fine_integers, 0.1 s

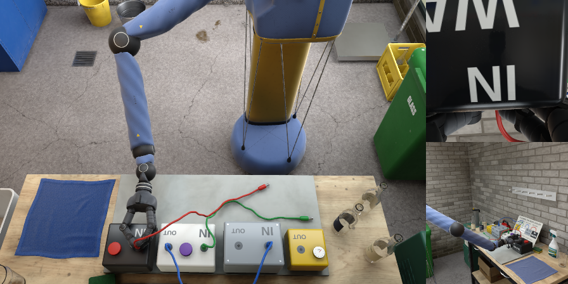R 996 -664 143, 100 -3 -2, 3 99 12, 7, tips 0 -16 176, 15 15 179, -15 13 179. Base. Camera 1317 -385 1283, -53 -1 -85, 2 100 -2
99571,-66423,14348,1176,15905,703,709,0,-1585,17568,1517,1469,17856,-1517,1280,17868,0,0,0

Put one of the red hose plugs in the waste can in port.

99667,-66249,14449,1171,15920,720,1631,0,-2285,17668,1517,2169,17856,-1517,2180,17868,0,-1,1
